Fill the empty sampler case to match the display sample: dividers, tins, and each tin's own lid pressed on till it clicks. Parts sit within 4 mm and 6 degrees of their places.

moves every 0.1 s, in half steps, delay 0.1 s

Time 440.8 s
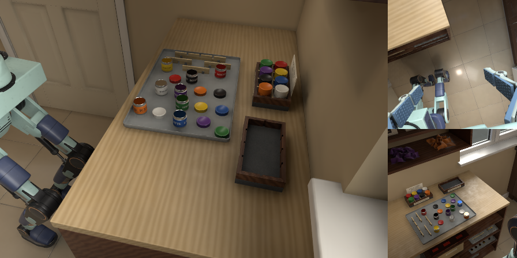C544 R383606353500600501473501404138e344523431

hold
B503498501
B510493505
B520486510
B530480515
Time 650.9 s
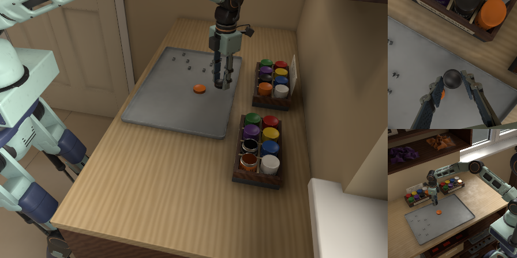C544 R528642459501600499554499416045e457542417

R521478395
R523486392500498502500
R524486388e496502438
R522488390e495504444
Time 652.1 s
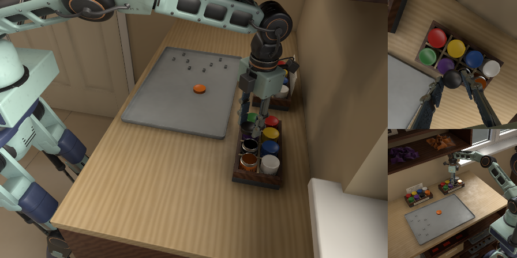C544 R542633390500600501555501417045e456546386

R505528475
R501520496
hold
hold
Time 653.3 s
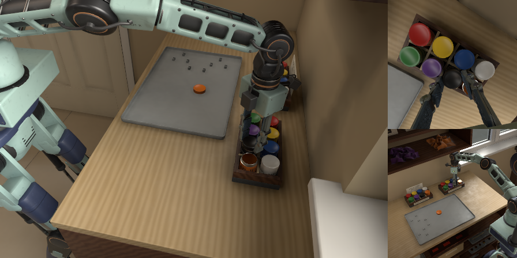C544 R543640385500600500555500417045e457552384

hold
R500500500500498500510
R500500500500498500507
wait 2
R500490500500500498500
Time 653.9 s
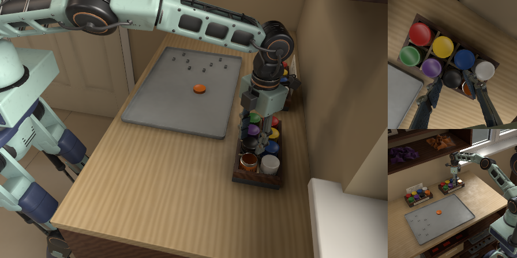C544 R543640385500600500556500417055e457552384

R500474500501500496500
R502472502507500491466
R511486505510500485500
R511498505510500487500
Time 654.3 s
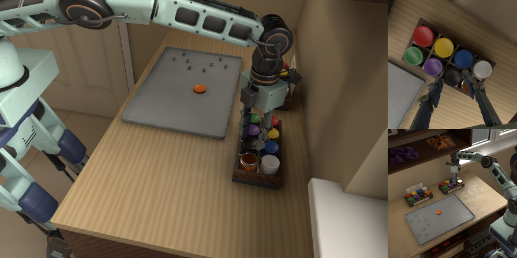C544 R544636386504600502556500417047e455548382

hold
R500502502502500498500
hold
R500500500500500500480
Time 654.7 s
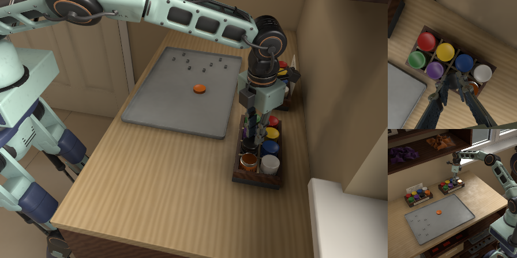C544 R545636386510599507556500417020e452545379

hold
hold
hold
hold
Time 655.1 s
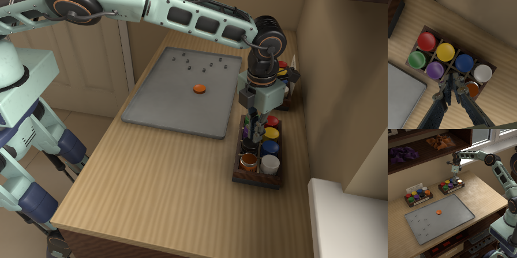C544 R545636386510599507556500417000e452545379

hold
R500504500
R500510500
R500514500
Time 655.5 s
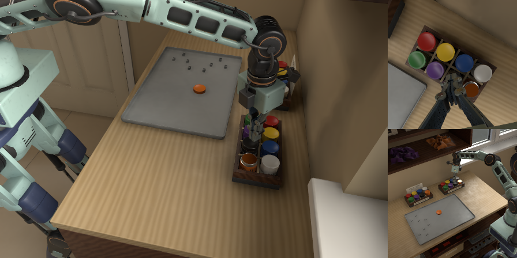C544 R545636386510599507556500417000e452545379

R500516500
R500512500
hold
hold
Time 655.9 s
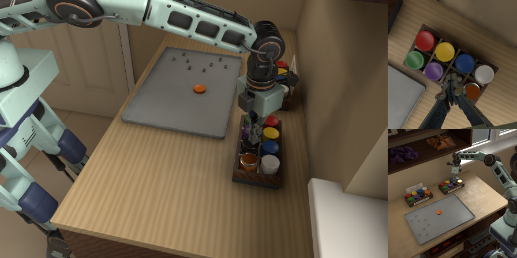C544 R545638386510599507556500417000e453546379

R500514500
R500522500
R500528500500500500500
R500534500
R500534500
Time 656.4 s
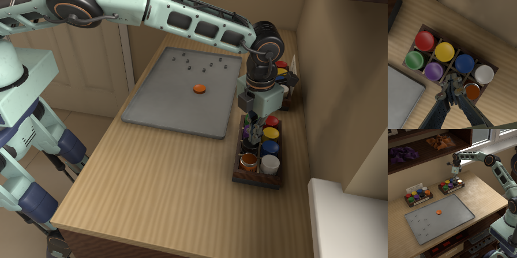C544 R545639386511599507556499417000e453546379

Re501516490
hold
hold
R500502500
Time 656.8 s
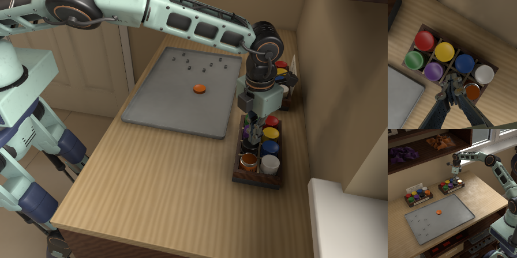C544 R545639386511599506556499417000e453547378

R497476506500500502540
R482466536500500502540
R467472571500500502540
R461490590498500502540
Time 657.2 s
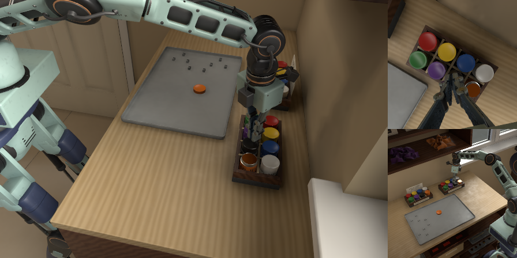C544 R543635389510599506556500417009e452543379

R461502594497502504536
R459506594
R457506594499500504500
R459506592499500504500e498480534
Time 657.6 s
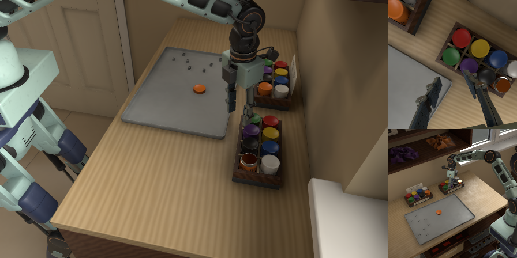C544 R535634409508600504555499416058e449533386

R459506594499500504500
R459506594499500504500
R457506594499500504500
R457506594499502504500
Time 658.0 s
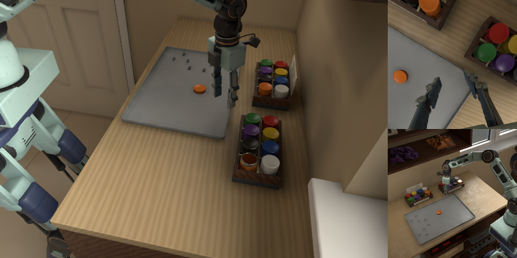C544 R526635429505600503555499416058e449528395

R457508594499502504500
R458506596499500504500
R459506594
R459510594499500504500e504506546
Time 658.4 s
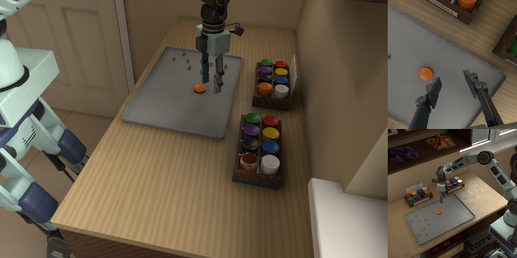C544 R516637450502600501554499416058e449526406

R462518585
R475534556
R491544521
R498532502
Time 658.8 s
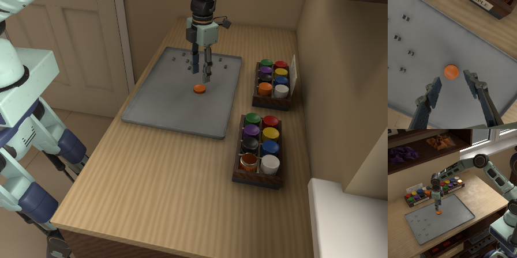C544 R509641467501600499554499416058e450528416

hold
hold
hold
R502530498
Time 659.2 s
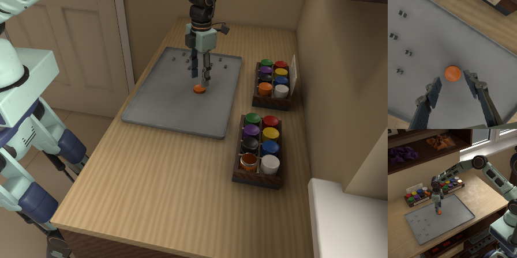C544 R508645467501600500554500416058e451530417

R504556498
R502548500
R502520500500500500460
R500504500500500500460
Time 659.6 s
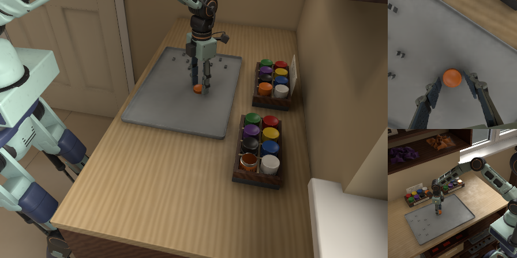C544 R509653467500600500554500416058e454535418

R500504500500500500460
R500504500500500500460
R500502500500500500490
R500502500500500500490
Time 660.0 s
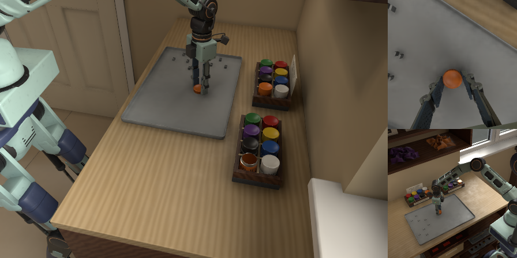C544 R509654467500600500554500416045e454535418

R500502500500500500490
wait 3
R507484477
R516466452
R524462422
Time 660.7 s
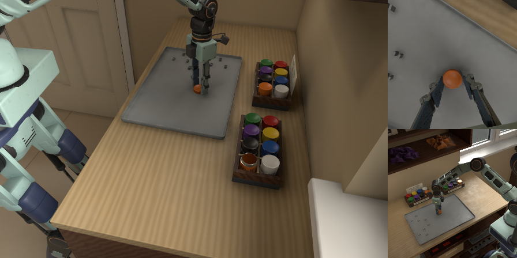C544 R509654466500600500554500416045e454534417

R530472405
R535478397e496496436
R535478395
R535478397498498500500
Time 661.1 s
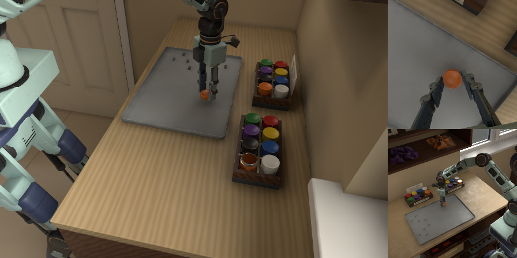C544 R516646446500600500554500416045e452531405

R535478397
R535480395
R533480395500500500500
R535478395
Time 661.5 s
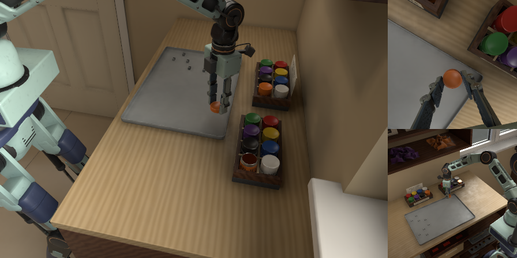C544 R523641424500600500555500416045e451532394

R533478397
R533480395e501524460
R535478395e503530461
R535480397e506534469
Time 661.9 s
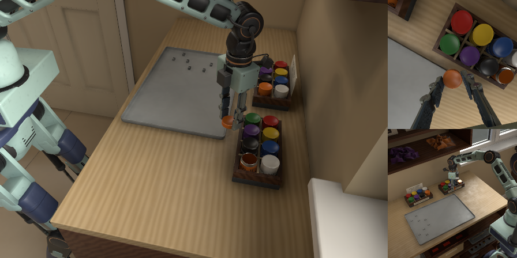C544 R531637401500600500555500416045e450535385

R534480401e509538477
R532490405498498500500e512548484
R529502414e515556488
R518520447
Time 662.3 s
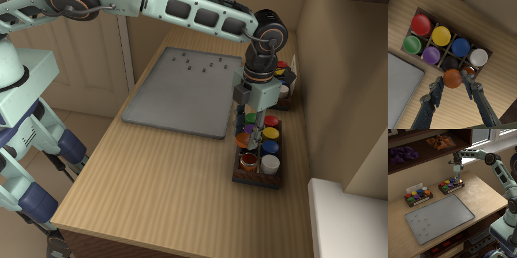C544 R538633379500600501555501417045e452544379

R507528479
R503520496
hold
hold
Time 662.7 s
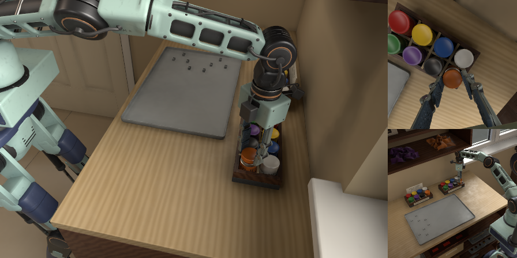C544 R541637372500600500556500417045e454552378

hold
R498504500
R498510500
R500512500
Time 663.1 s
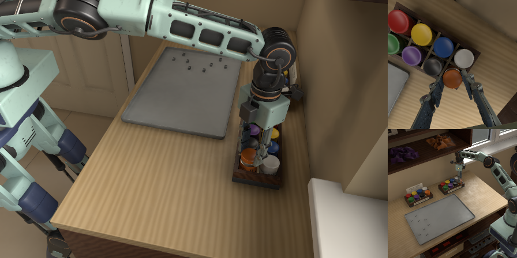C544 R541638372500600500556500417045e454551378

R500510500
hold
hold
hold
R502500500500500500510
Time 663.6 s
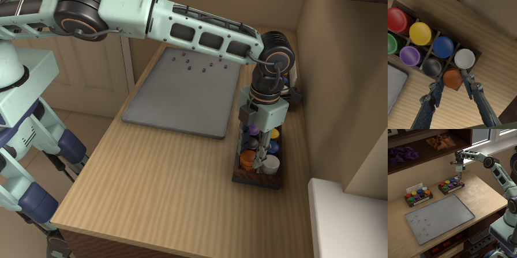C544 R540639372500600500556500417045e454552378

R500500500500500500507
hold
R500500500
R502492500502500498500
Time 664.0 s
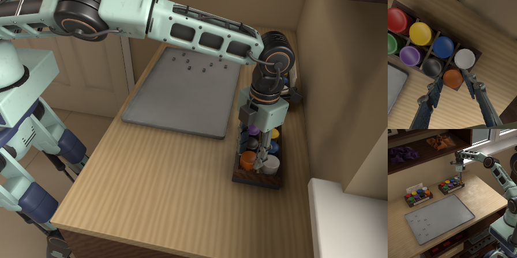C544 R540639372500600500556500417052e454552378

R500478500503500496500
R502474502505500491468
R509486505510500485500
R511498507510500485500
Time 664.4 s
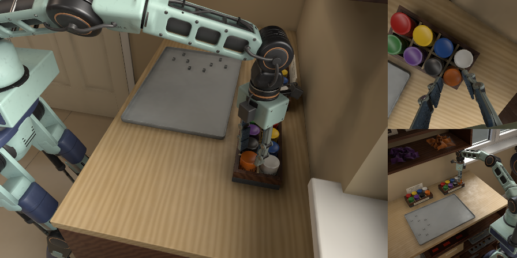C544 R541636372503600502556500417047e452548376

hold
hold
hold
R500500500500500500480
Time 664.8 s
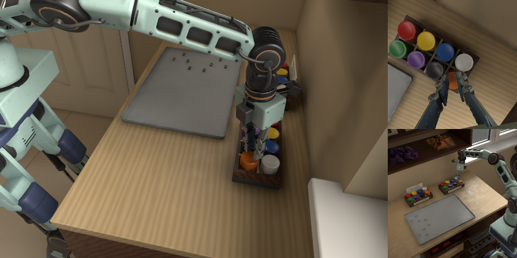C544 R542635373510599506556500417020e449545372

hold
hold
hold
hold
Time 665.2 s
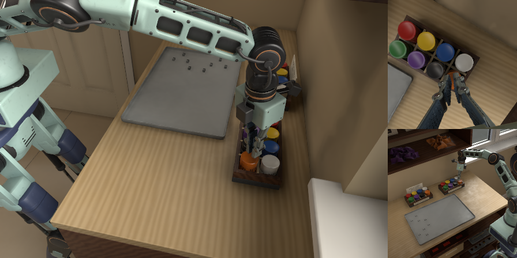C544 R542635373510599506556500417002e449545372

hold
R500504500
R500512500
R500516500
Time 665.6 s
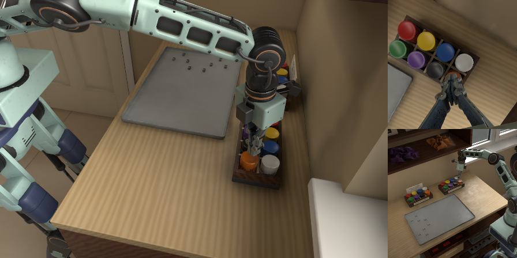C544 R542636373510599506556500417000e450545372

R500514500
R500510500
hold
hold
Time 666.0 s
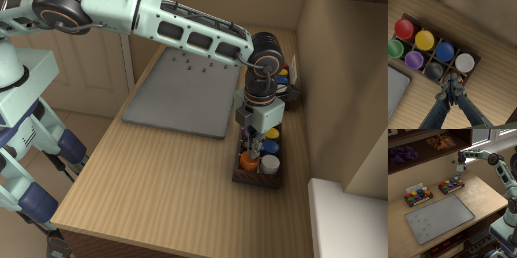C544 R542638373510599506556499417000e450546372

R500514500
R500520500
R500528500
R500534500
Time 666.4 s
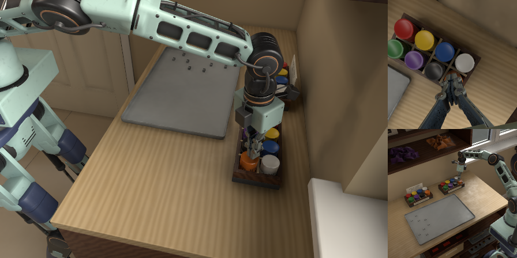C544 R542638373511599506555499417000e450547372

R500534500
hold
hold
R500504500
R494474501502500502540
